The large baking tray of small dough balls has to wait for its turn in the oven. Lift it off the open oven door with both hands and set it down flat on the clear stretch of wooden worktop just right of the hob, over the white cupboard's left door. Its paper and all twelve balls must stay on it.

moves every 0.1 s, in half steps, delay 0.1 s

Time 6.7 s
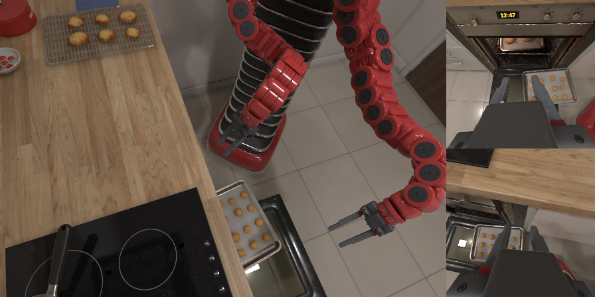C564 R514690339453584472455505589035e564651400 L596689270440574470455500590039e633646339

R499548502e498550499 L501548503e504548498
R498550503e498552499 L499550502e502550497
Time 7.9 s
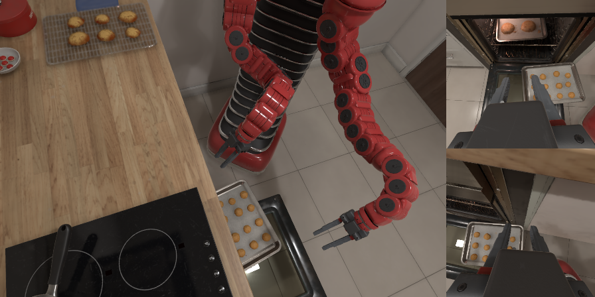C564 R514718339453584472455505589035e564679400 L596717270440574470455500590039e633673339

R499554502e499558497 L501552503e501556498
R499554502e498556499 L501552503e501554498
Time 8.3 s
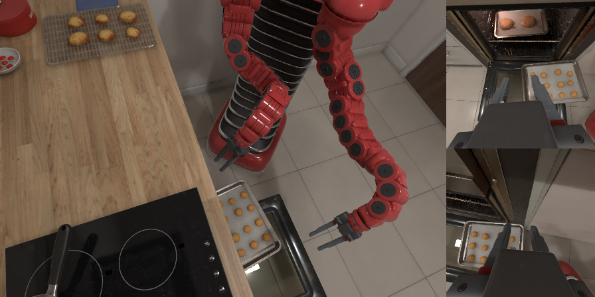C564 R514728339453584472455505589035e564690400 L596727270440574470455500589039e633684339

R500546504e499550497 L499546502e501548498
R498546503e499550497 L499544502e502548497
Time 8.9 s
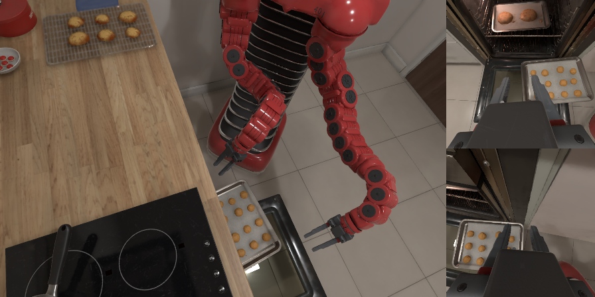C564 R514738339453584472455505589035e564699400 L596737270440574470455500590039e634693339

hold
hold
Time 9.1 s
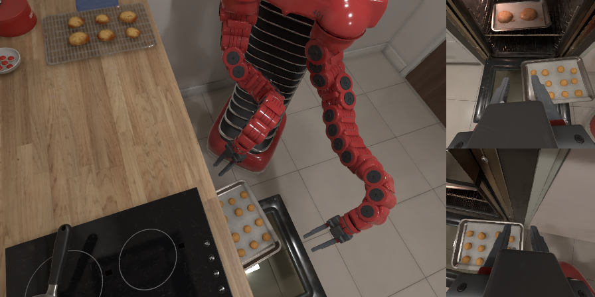C564 R514739339453584472455505589035e564701400 L596738270440574470455500590039e633695339

hold
R501500503e499504497 L499500502e502502497
R501506503e499508497 L499506502e501508498
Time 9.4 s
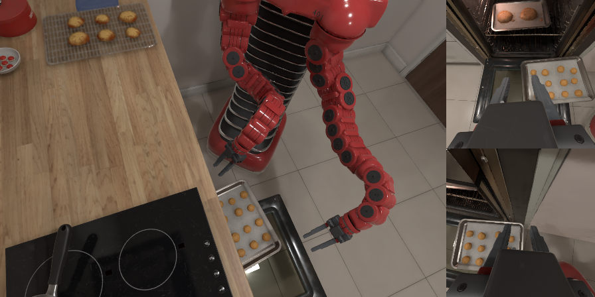C564 R514739339453584472455505589035e564701400 L596738270440574470455500590039e633695339

R501514503e499518497 L499514502e502516497
R499524502e499528497 L501524503e503524499
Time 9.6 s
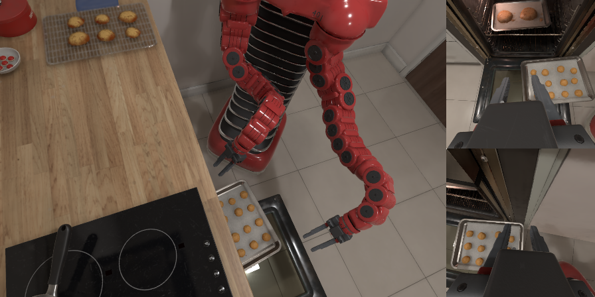C564 R514740339453584472455505589035e565702400 L596739270440574470455500590039e634696339

R499534502e499538497 L501534503e503534499
R499544502e498546499 L499544502e503544499
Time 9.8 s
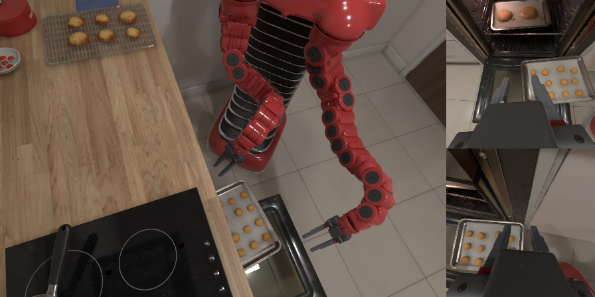C564 R514742339453584472455505589035e565705400 L596741270440574470455500590039e634699339

R499554502e498556499 L499554502e501554498
R499564502e497562501 L499562502e501560498
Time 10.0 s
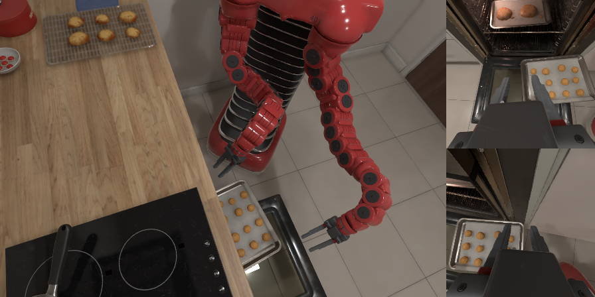C564 R514745339453584472455505589035e565707400 L596744270440574470456500590039e634700339

R499566502e497566501 L501564503e500562500
R499560502e497558501 L499556502e500556500
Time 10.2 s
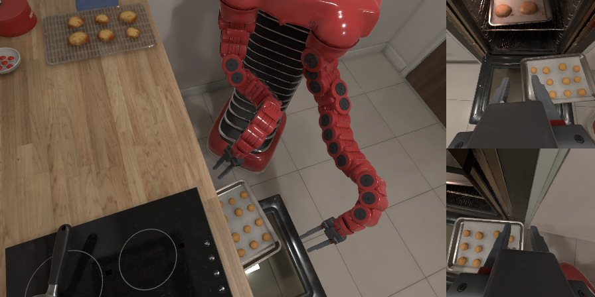C564 R514750339453584472455505589035e564711400 L596749270440574470455500590039e634705339

R499556502e498558499 L499554502e501556498
R499558502e498560499 L499556502e501558498
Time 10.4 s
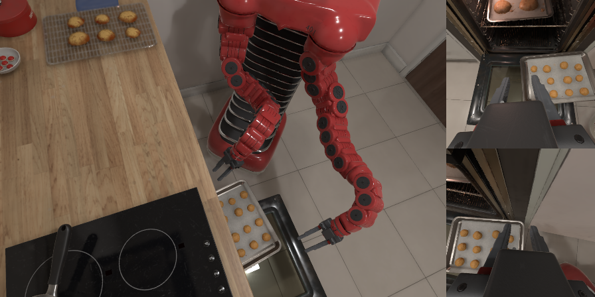C564 R514755339453584472455505589035e564716400 L596754270440574470455500590039e634710339

R501560503e498562499 L499558502e501560498
R501560503e498562499 L499558502e501560498
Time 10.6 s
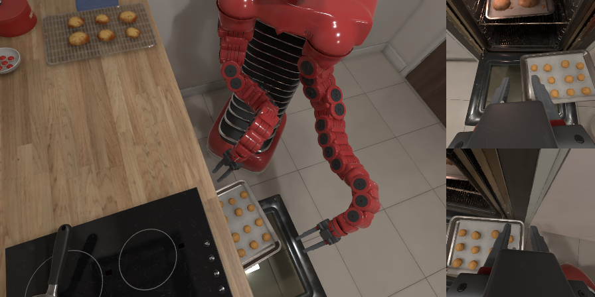C564 R514760339453584472455505589035e564721400 L596758270440574470455500590039e633715339

R501558503e498562499 L499556502e501560498
R499558502e498562499 L499558502e501560498
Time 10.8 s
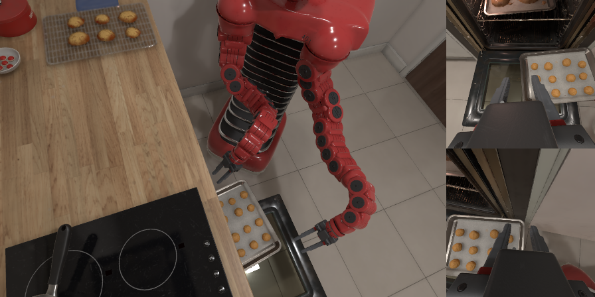C564 R514765339453584472455505589035e564726400 L596764270440574470456500590039e633720339

R499556502e499560497 L499556502e501558498
R499558502e498560499 L499556502e501558498
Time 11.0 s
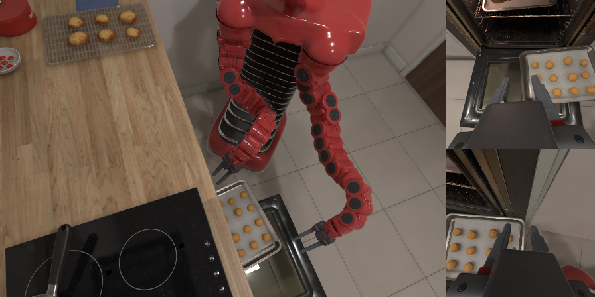C564 R514771339453584472455505589035e564733400 L596770270440574470455500590039e633727339

R499558502e498562499 L501556503e501558498
R499554502e498556499 L501552503e501554498
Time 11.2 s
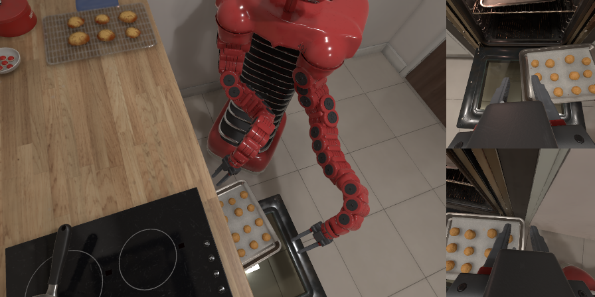C564 R514775339453584472455505589035e564738400 L596774270440574470455500590039e633732339

R499548502e498550499 L499548502e501548498
R499546502e500548500 L499546502e501546498
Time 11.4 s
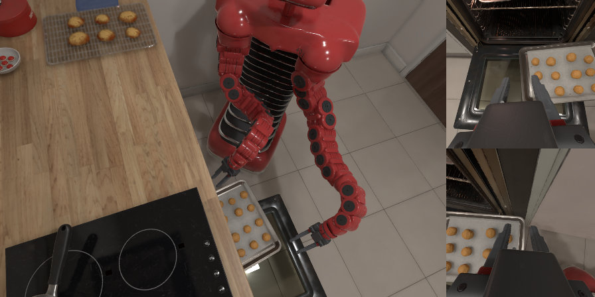C564 R514779339453584472455505589035e564740400 L596778270440574470455500590039e633734339

R499540502e499544497 L499540502e501544498
R499546502e499550497 L499544502e501548498
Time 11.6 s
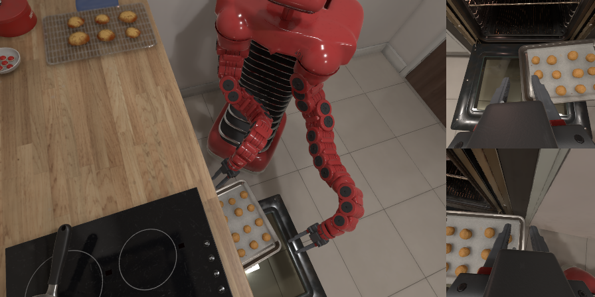C564 R514783339453584472455505589035e564744400 L596782270440574470455500590039e633738339

R502548501e501550498 L499546502e501550498
R499550502e498554499 L499550502e501552498
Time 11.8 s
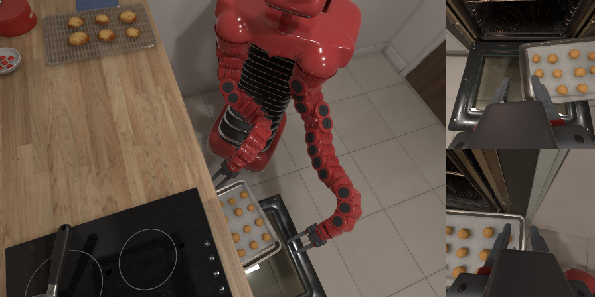C564 R514787339453584472455505589035e564749400 L596786270440574470455500590039e633743339

R499552502e498554499 L500552500e501552498
R499550502e498554499 L499550502e501552498
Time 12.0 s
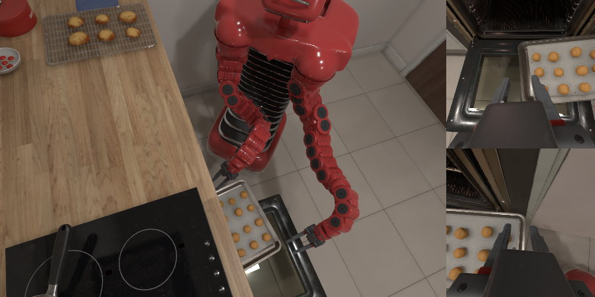C564 R514791339453584472455505589035e564754400 L596790270440574470455500590039e633748339

R499552502e498554499 L499550502e501552498
R500552500e498554499 L499550502e501552498
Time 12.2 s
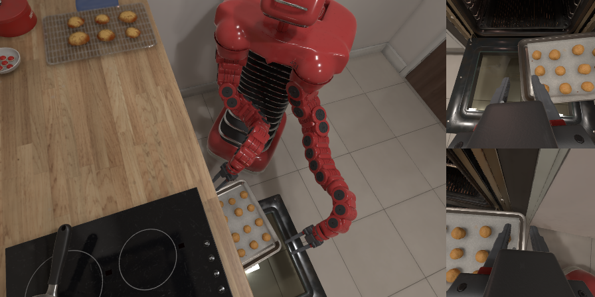C564 R514795339453584472455505589035e564756400 L596794270440574470455500590039e633750339

R499550502e498552499 L500548500e501550498
R499548502e498552499 L500546500e501550498
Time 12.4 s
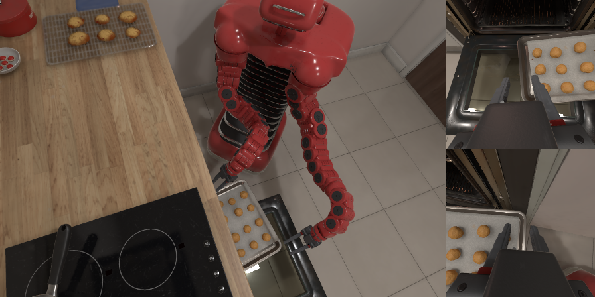C564 R514799339453584472455505589035e564760400 L596798270440574470455500590039e633754339

R499550502e500554500 L499550502e501552498
R499550502e499554497 L499548502e501552498
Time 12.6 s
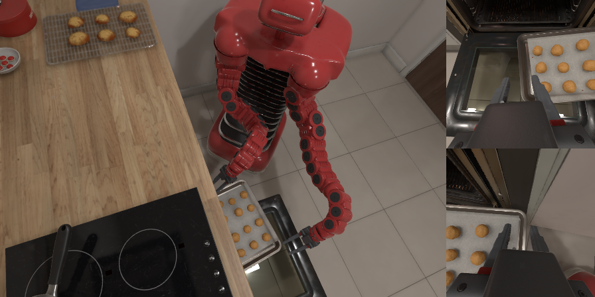C564 R514804339453584472455505589035e564766400 L596803270440574470455500590039e633760339

R502552501e498556499 L499552502e501554498
R502554501e501556498 L500552500e501556498
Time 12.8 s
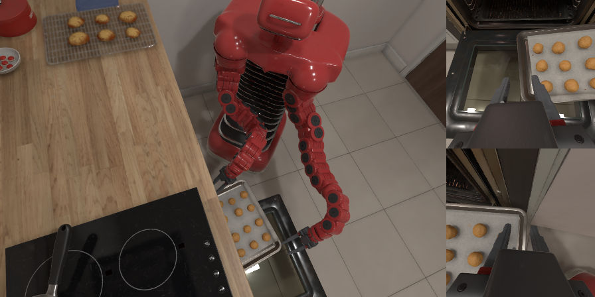C564 R514807339453584472455505589035e564768400 L596806270440574470455500590039e633762339

R500552500e499556497 L499550502e503554499
R499546502e500554496 L499544502e503552499
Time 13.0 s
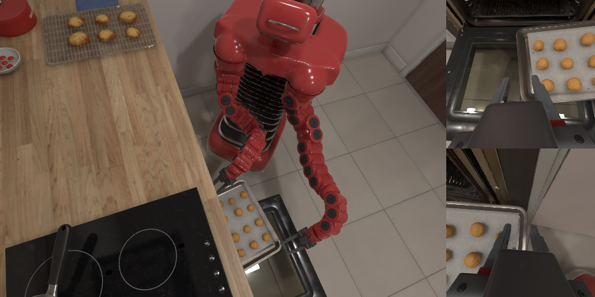C564 R514812339453584472455505589035e564773400 L596810270440574470455500590039e633767339

R499536502e500544496 L499536502e501544498
R499526502e499532497 L502524501e503532495
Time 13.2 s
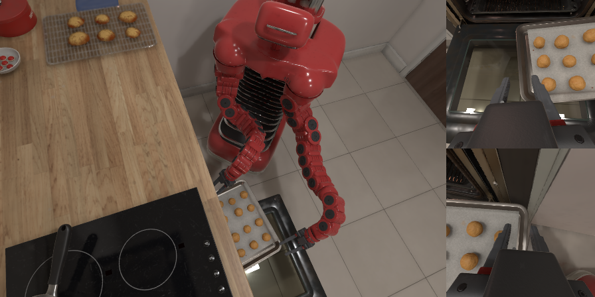C564 R514816339453584472455505589035e564777400 L596815270440574470456500590039e633771339

R500514500 L502514501e503516499
Le502506501
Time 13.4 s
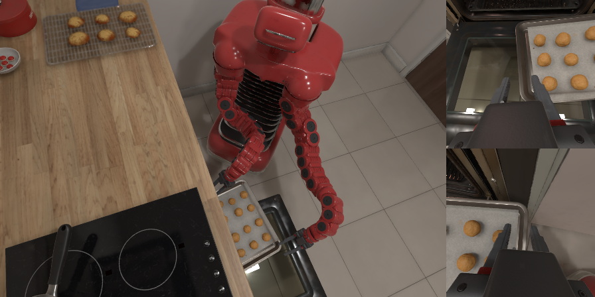C564 R514818339453584472455505589035e565780399 L596817270440574470455500590039e633774339

hold
hold
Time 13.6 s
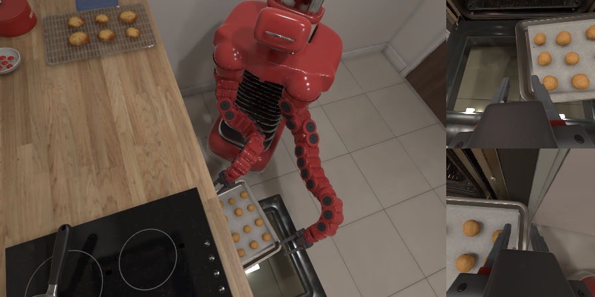C564 R514819339453584472455505589035e565781399 L596818270440574470455500590039e634775339

R499500502 L500500500
R494510506496500500500 L494510499
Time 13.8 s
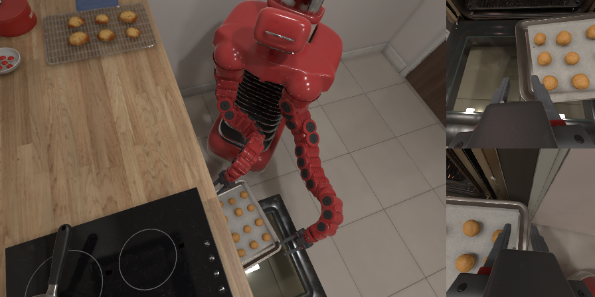C564 R514819339453584472455505589035e565781399 L596818270440574470455500590039e634775339

R490524510490500497500 L487524495
R485544514482500494500e499544538 L477544491
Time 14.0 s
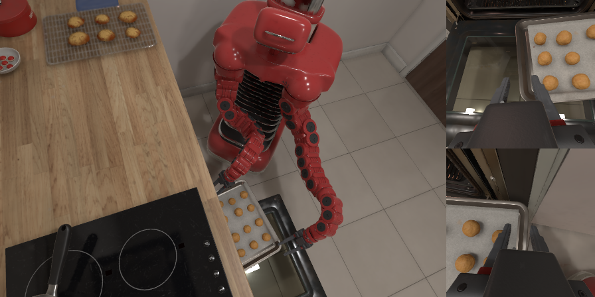C564 R513821339453583470455507589035e565782401 L595820270440574470456500590039e633775339

R482558515476500493500e497554554 L472558488
R482564511472500493500e494562559 L469568489500498500500
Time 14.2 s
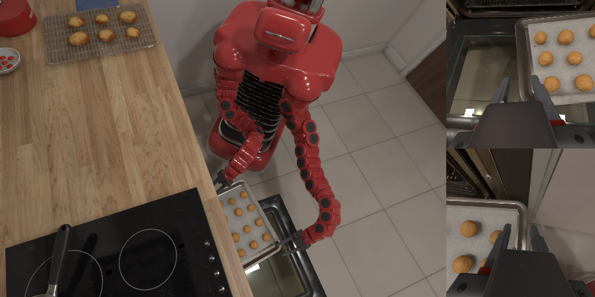C564 R512824340455583467455511589035e565783402 L594822269440574470455500590039e633776338

R484562507472500493500e491560560 L471570490
R490560501478500494500e486560545 L476564493
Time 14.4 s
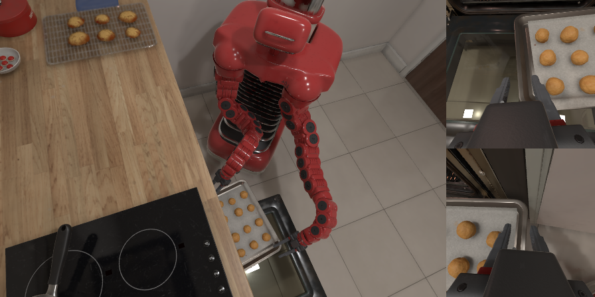C564 R511829341457581461456519588035e564788407 L592828267440574470455499589039e632777338

R494554499e485552530 L481558496
R500546496 L488548497
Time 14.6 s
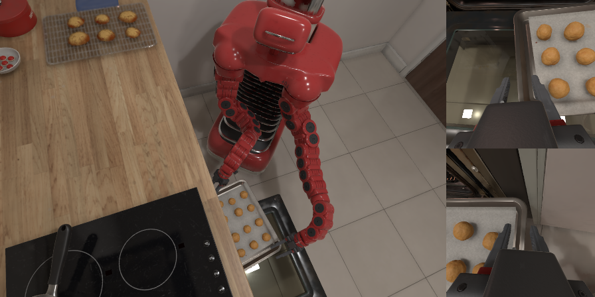C564 R510834341458580456456525586035e563793411 L590833267440574470455499589039e631779337

R502538497 L491540499
R500528496 L498530499
